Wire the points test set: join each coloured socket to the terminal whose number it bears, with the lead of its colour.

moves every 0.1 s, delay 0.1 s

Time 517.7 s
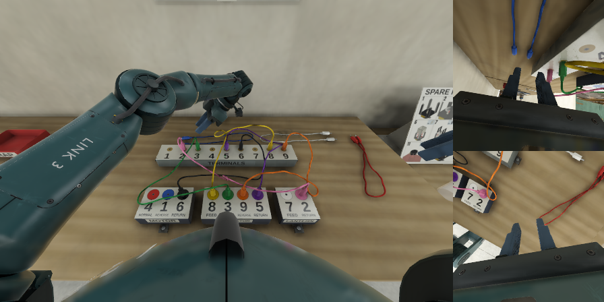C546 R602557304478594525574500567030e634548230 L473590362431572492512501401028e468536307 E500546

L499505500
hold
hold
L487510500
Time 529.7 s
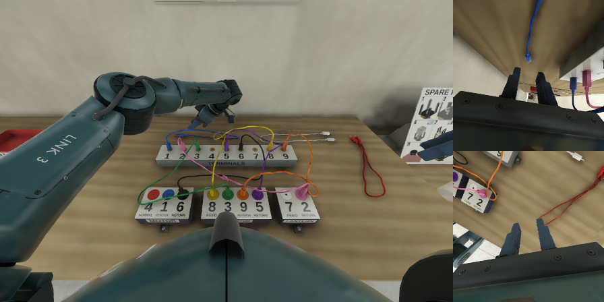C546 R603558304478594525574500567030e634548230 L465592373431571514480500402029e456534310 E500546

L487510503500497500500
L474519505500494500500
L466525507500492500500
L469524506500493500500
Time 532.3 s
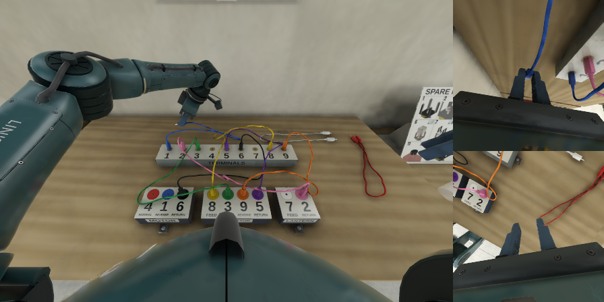C546 R603557304478594525574500567030e634547230 L457586370450587507491503400013e439526310 E500546

L507472475499499480500e457477487
L506474472499499480500
L505478469499499480500
L504481467499499481500
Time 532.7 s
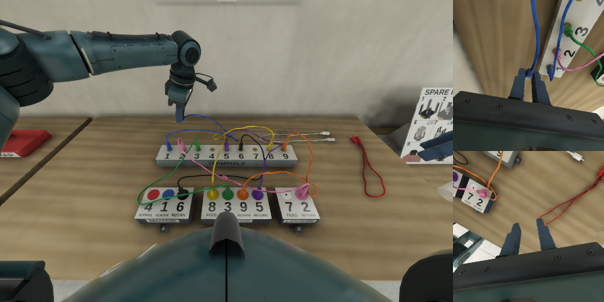C546 R602558304477594525574500567030e634548230 L460573357480598506494505400013e416516303 E500546

L503484465499499481500
L502487463498499480500e456502476
L500491462498500480500e457506474
L500494462498500480500e459510472
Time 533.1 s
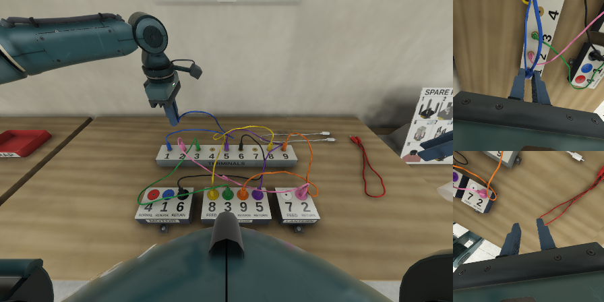C546 R603558304477594525574500567030e634548230 L461567342508600505496505400013e398517293 E500546

L499497461498499480500
L499500461498499481500
L498505461498500481500
L498508461498500480500
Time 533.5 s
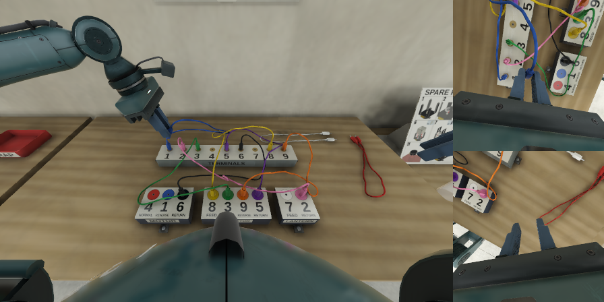C546 R603558304477594525574500567030e634548230 L460567326535594503498504400013e381524279 E500546

L497513462498500480500
L497517464498500481500
L497523469498500481500
L497528474498500482500
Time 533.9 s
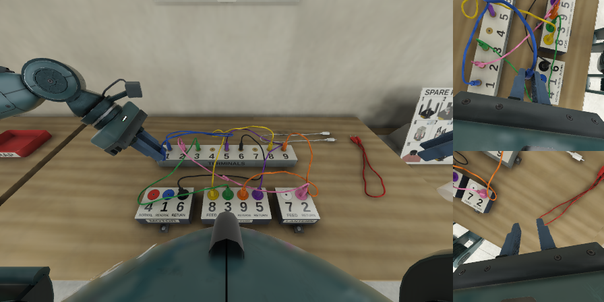C546 R603558304477594525574500567030e634548230 L459573311560580501500502400013e370535261 E500546

L498529482498500486500
L499525490499500492500
L499514497499500497500
hold
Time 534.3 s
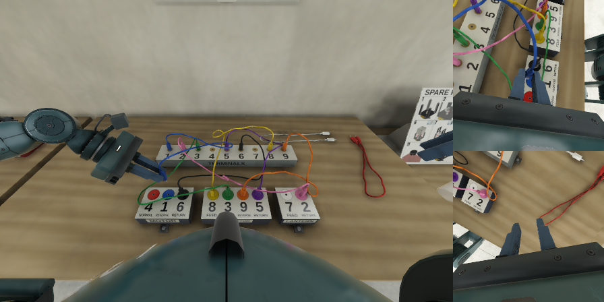C546 R603558304478594525574500567030e634548230 L459583306571571500500500400013e367539253 E500546

hold
L500500500
L501502500
L502509500
L502517500
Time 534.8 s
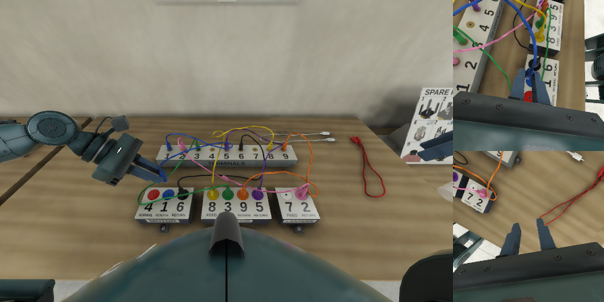C546 R602558304478594525574500567030e634548230 L459583306571571500500500400013e367539253 E500546

L501516497
L500509495
L500503492
L500500492
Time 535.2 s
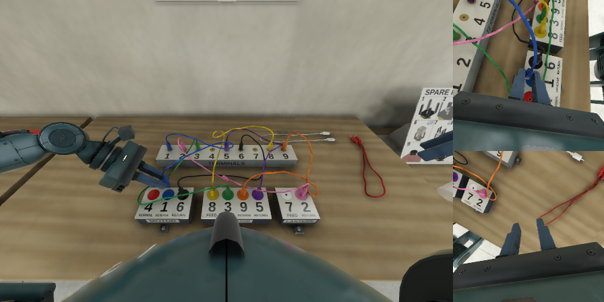C546 R603558304478594525574500567030e634548230 L459589304571571500500500400013e367540252 E500546

L500500493
L500500494
L500500496
hold
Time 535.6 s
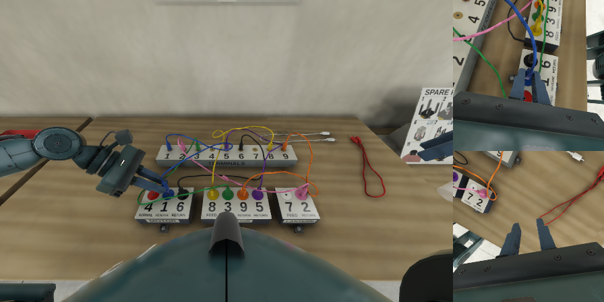C546 R603558304478594525574500567030e634548230 L459589301571571500500500400013e367540250 E500546

hold
L500500500
L500501499
L500504499
L500507500
L500509500
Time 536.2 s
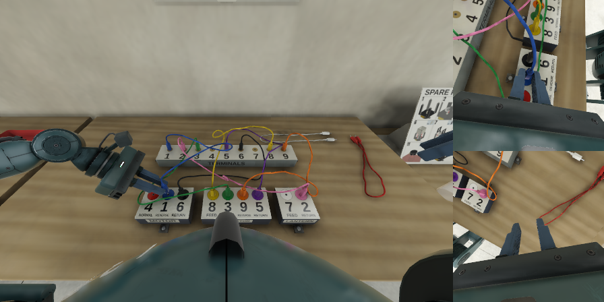C546 R602558304478594525574500567030e634548230 L459590301571571500500500400013e367540250 E500546

L500509500
L500508500
hold
hold
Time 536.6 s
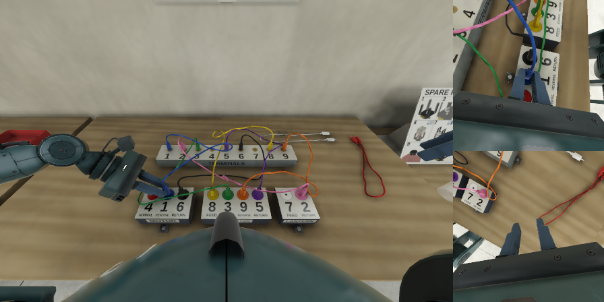C546 R602558304478594525574500567030e634548230 L459592301571570500500500400013e367541250 E500546

L500506500
L500510500
L500512500
L500514500500501501500
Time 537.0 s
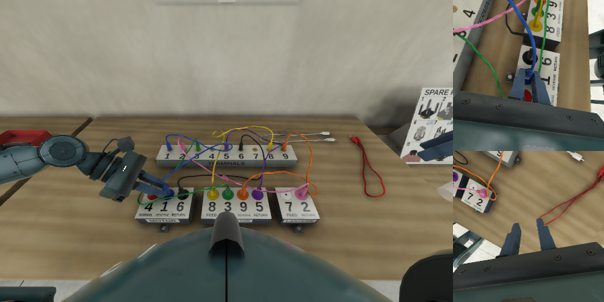C546 R602558304478594526574499567030e634548230 L459593301571570501500500400013e367541250 E500546

L500511500
hold
hold
L500505500
L500499500
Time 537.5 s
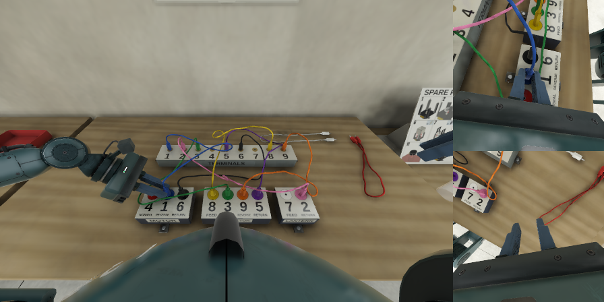C546 R602558304477594526574499567030e634548230 L459594302572569500500501400013e366541250 E500546

L500498500
hold
hold
hold
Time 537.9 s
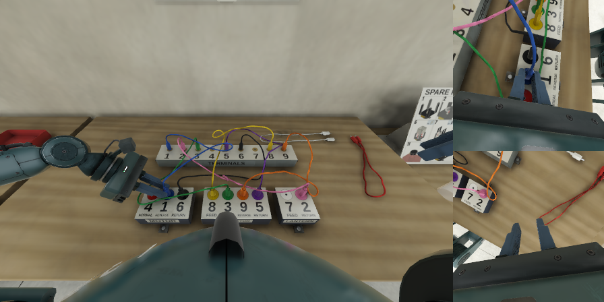C546 R603557304478594525574500567030e634548230 L459593301571571500500500400013e367541250 E500546

R499500508500498496500 L500498500500500500516
R498501516500496492500 L499497500
R497502527499493488500 L494489500
R496503534499491485500 L488481500499499500500
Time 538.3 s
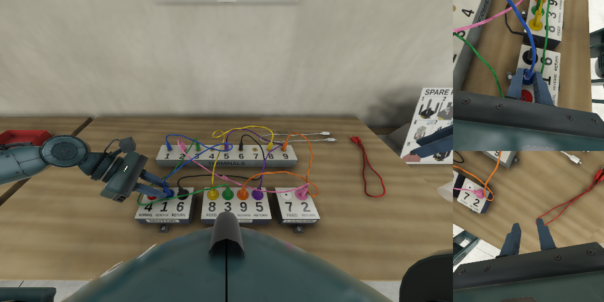C546 R602558308484596524571494570030e635540235 L459593301571571500500500400028e366541250 E500546

R495503537498491483500 L481471500498495503500
R496504538498491483500 L475465500496490507500
R496506538497490484500 L471463500495487509500
R496507537497490484500e484467539 L470465501495486509500
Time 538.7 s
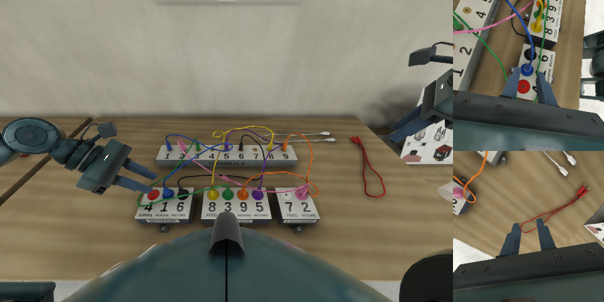C546 R600559322501598521560483578030e633528247 L452582301567574503507498400029e365539243 E500546

R496509537496490483500e481469539 L468467502495485509500
R496509537496490483500e477473541 L466470501495484509500
R496511536494490484500 L464472501496484509500
R496513536494491484500 L462475501496484509500
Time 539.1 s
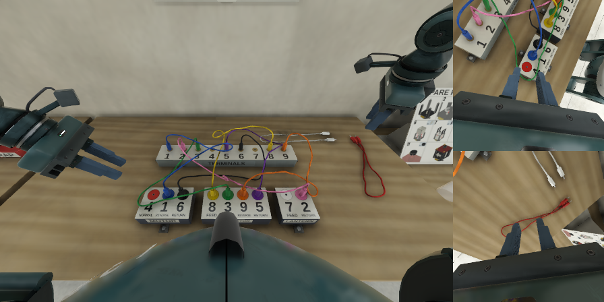C546 R598563339524596515540476588030e622513268 L436566301553584511532493405029e365537235 E500546

R496515535493491485500 L460478502497484508500
R496517534493491485500 L458482502497484508500
R497519532492491485500 L457486502498484508500e499504493
R497521531491491484500e463503537 L456489502498484507500e500506493
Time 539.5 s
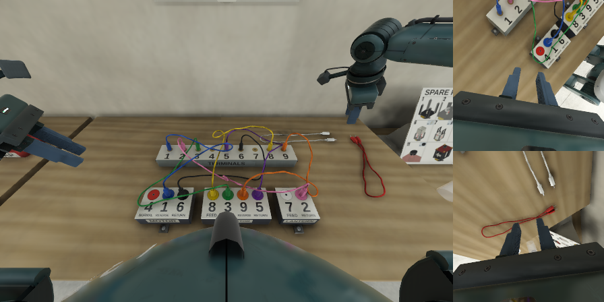C546 R596570354543590510522479595030e608512286 L419558302539590518554494416029e365538231 E500546

R497524528491492485500e463509536 L455494502499483507500
R497527525491492485500e467520533 L457499502500484507500
R499532520489492485500 L465507501500489505500
R499534516489493486500 L476510501499494503500
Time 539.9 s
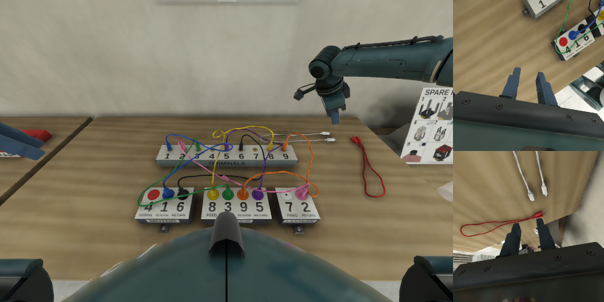C546 R595581365561579504507490599030e593519300 L401556303526593525572499430029e365540226 E500546

R499530510492495490500 L487508501499497502500
R500525505496497494500 L496503500500499501500
R501514501
R500505500
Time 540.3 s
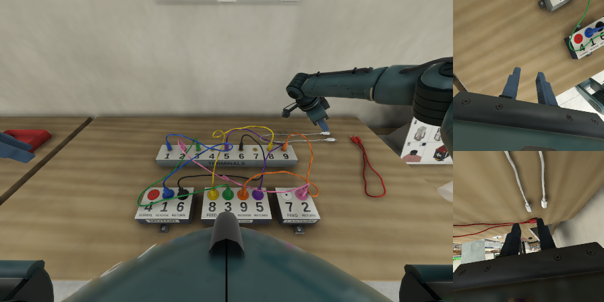C546 R595592369571571500500500600030e586526305 L396558303523594526574500433029e365540225 E500546

L500500500
hold
R502502500
R515510501500499500500e510510497
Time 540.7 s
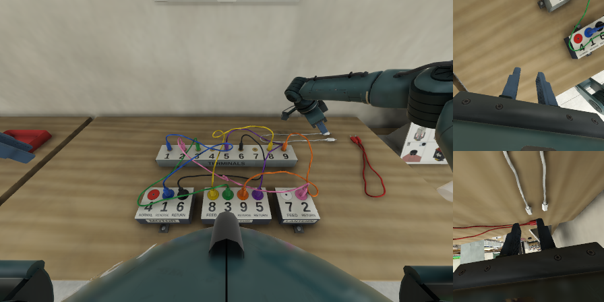C546 R595593369571571500500500600030e586526305 L396558303523594526574500433029e365540225 E500546

R528519501e516517495
R536524501499499500500e517520494
R534523501e514516493
R522520500500499500500e507511497
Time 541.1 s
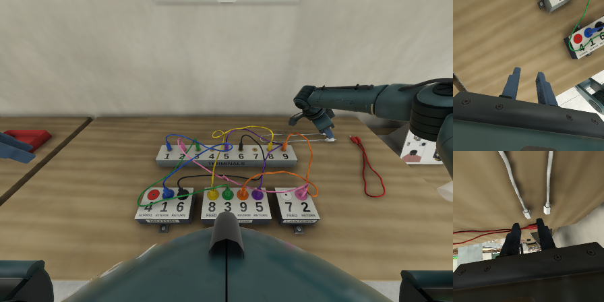C546 R608602369571571501498501600030e592534303 L396558303523594526574500433029e365540225 E500546

R510516500e503508498
R502513501e498507501
R501509501
R499506500
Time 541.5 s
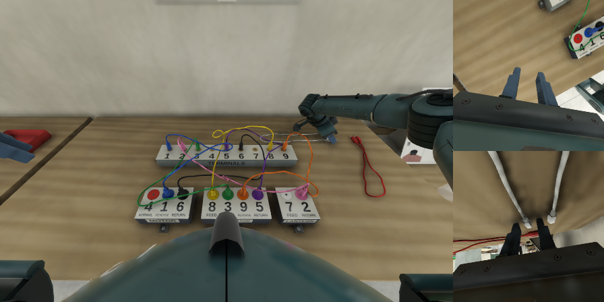C546 R610607369571571501498501600030e592537303 L396558303523594526574500433029e365540225 E500546

hold
hold
R499502500
R499501499500500501471
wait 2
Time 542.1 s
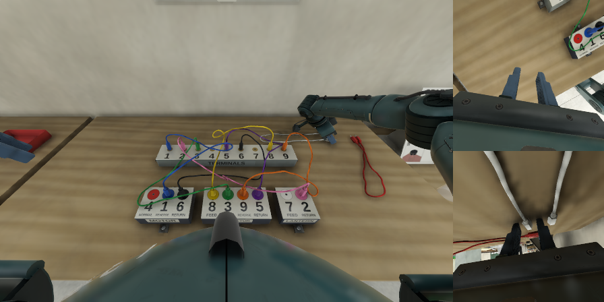C546 R610607369571571501498501600024e593536303 L396558303523594526574500433029e365540225 E500546

hold
hold
hold
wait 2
R495490500
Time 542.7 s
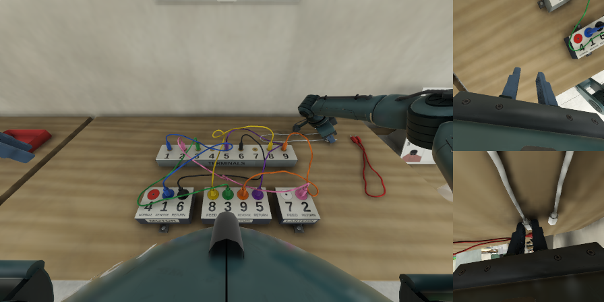C546 R610607369571571501498500600014e593536303 L396558303523594526574500433029e365540225 E500546

R490478500499499501500
R485468499495499505500
R482465497491498510500
R478465497488497513500
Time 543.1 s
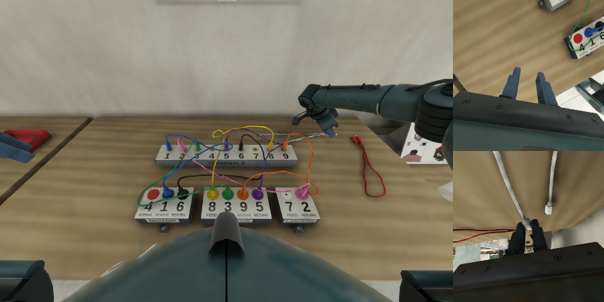C546 R604596369565576498496507600014e593530302 L396558303523594526574500433029e365540225 E500546

R476468496488496514500
R474471495488496515500
R472472494488496515500
R470474493488495515500
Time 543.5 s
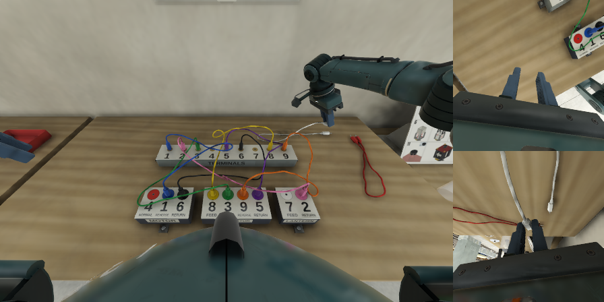C546 R594583367548586486487523597014e590525303 L396558303523594526574500433029e365540225 E500546

R469477492489495516500e489490503
R467480491490495516500e489490503
R466481491490495516500
R465484491491495517500
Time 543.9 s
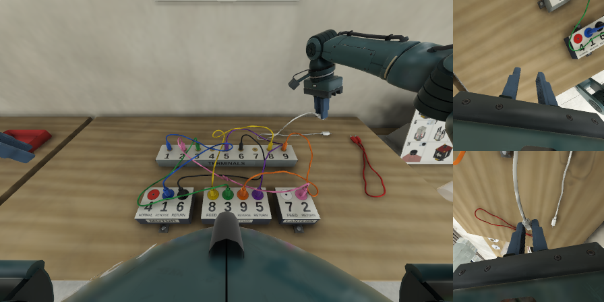C546 R582575363532592477475532592014e587523304 L396558303523594526574500433029e365540225 E500546

R465487490491495517500
R464489489492495517500
R463490489493495518500
R462493489493495518500
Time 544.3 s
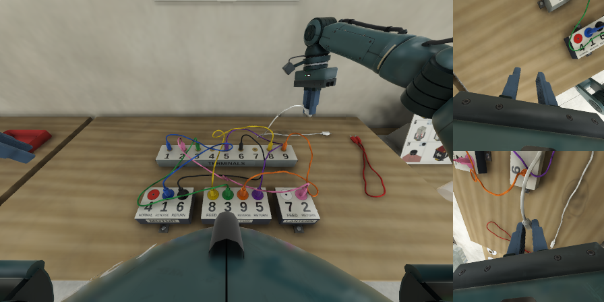C546 R567569359510594467460535585014e583522305 L396558303523594526574500433029e365540225 E500546

R462496489494495518500
R461499488495495518500e500506502
R462501488495495519500e501507501
R462504488496495519500e503512501
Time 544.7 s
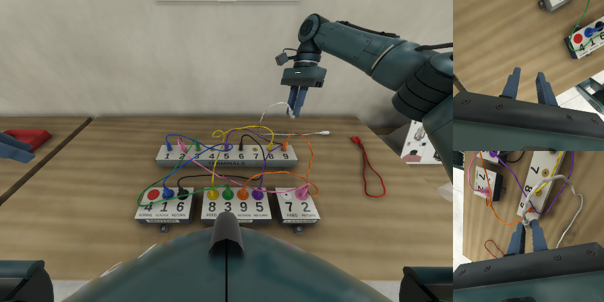C546 R549568354486589458444528578014e582525306 L396558303523594526574500433029e365540225 E500546

R463508489496496519500e504515500
R464512489497496519500
R466516489498496520500
R470522491499496520500
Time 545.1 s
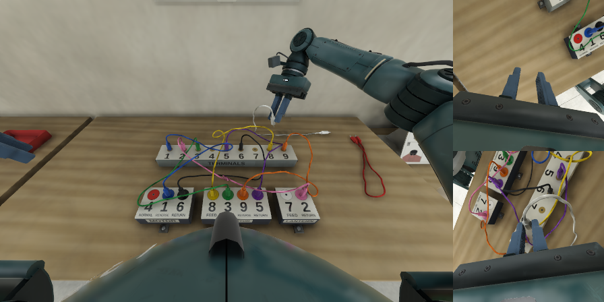C546 R533573349465581452433514573014e584533307 L396558303523594526574500433029e365540225 E500546

R476527493499497519500
R484528495499498514500
R491525497500499508500
R497515499500500503500
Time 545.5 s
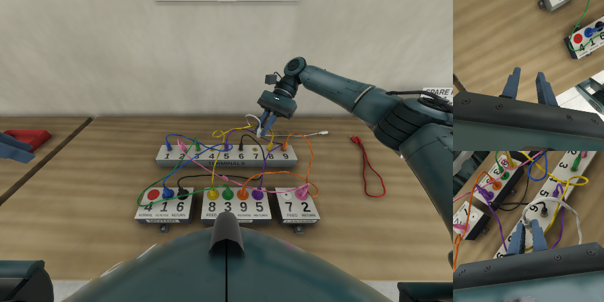C546 R526583346451571450429501571014e586542306 L396558303523594526574500433029e365540225 E500546

R499506500500500501500
hold
hold
R501509499e500500501
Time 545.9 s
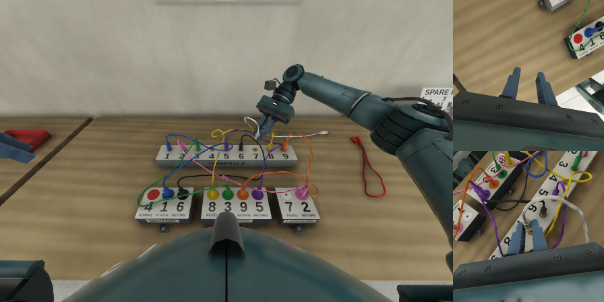C546 R525585346450570450429500571014e586545306 L396558303523594526574500433029e365540225 E500546

R501517498
R501517499
R500511500
R500505500
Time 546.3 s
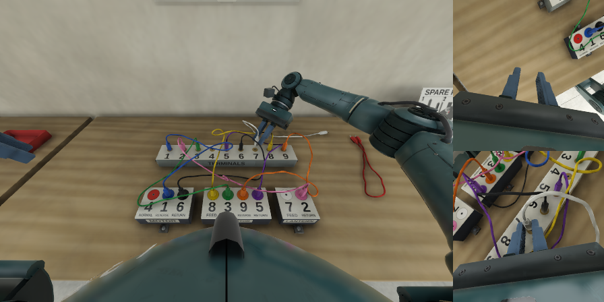C546 R526591346450570450429500571014e586547306 L396558303523594526574500433029e365540225 E500546

hold
R500501500
hold
hold
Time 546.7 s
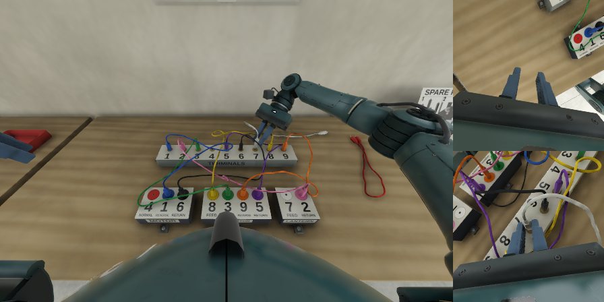C546 R526592346450570450429500571014e586547306 L396558303523594526574500433029e365540225 E500546

R500501500
R499503500
R499505500
R500507500
